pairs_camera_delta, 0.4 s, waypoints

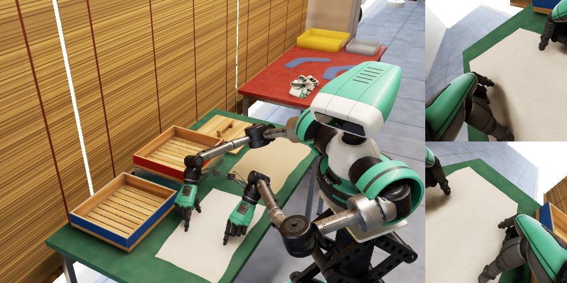R -76 298 1613, 12 89 45, -40 46 -80, 71, tips 15 -12 123, 15 104 124, 6 43 74, -10 41 66, -21 39 60. L 75 336 1551, -12 82 56, 52 -43 73, 72, tips 15 13 123, 15 -106 124, 6 -43 74, -10 -40 66, -22 -39 59. Base. Camera 1095, -1 -86 -51

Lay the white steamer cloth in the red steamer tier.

R: position x=+0 y=+5 z=+3 grip=+1 thumb thumb_x=+0 thumb_y=+0 thumb_z=+1 index index_x=+0 index_y=+1 index_z=+0 middle middle_x=-1 middle_y=+0 middle_z=+0 ring ring_x=+0 ring_y=+0 ring_z=-1 little little_x=+0 little_y=+0 little_z=+0 | L: position x=+1 y=+3 z=+2 rotation rx=-0.5 ry=+0.0 rz=+0.1 grip=-1 thumb thumb_x=+0 thumb_y=-1 thumb_z=+0 index index_x=+0 index_y=+0 index_z=+0 middle middle_x=+0 middle_y=+0 middle_z=+0 ring ring_x=+0 ring_y=+0 ring_z=+0 little little_x=+0 little_y=+0 little_z=+0 | base forward=+0 left=+0 turn_left=+0.0
